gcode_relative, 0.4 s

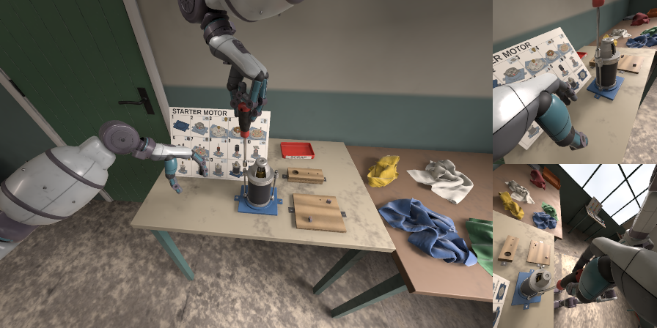R 646 54 380, -18 7 -98, -48 -87 3, 11, tips 24 37 153, 24 82 155, 9 55 79. L 618 244 126, -18 -25 -95, -81 58 0, 84, tips 22 -6 153, 33 -110 155, 9 -110 154. Base. Camera 206 8 610, 73 7 -69, 9 -100 0

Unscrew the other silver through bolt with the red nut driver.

T1 G91 G1 X0.7 Y0.5 Z-10.8 A0.5 B1.5 C1.0 S0.3
T2 G91 G1 X0.0 Y0.0 Z0.0 A0.0 B0.0 C0.0 S84.5
